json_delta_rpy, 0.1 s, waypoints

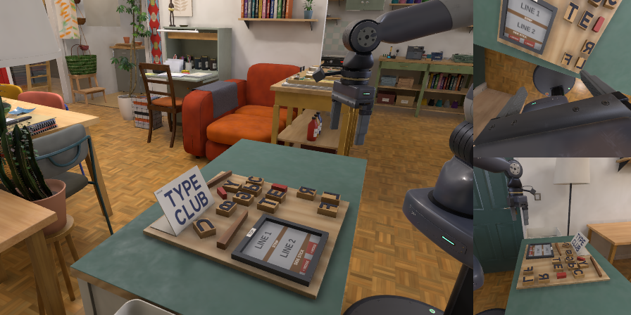R 388 -87 300, 0 0 -100, 0 -100 0, 110. Base. Camera 815 590 540, -20 -90 -39, -98 21 2

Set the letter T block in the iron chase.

{"arm": {"position": {"x": 0.6, "y": 0.6, "z": -0.2}, "rotation": {"roll": 0.0, "pitch": -0.1, "yaw": 0.0}}, "base": {"forward": 13.4, "left": 14.9, "turn_left": 0.0}}
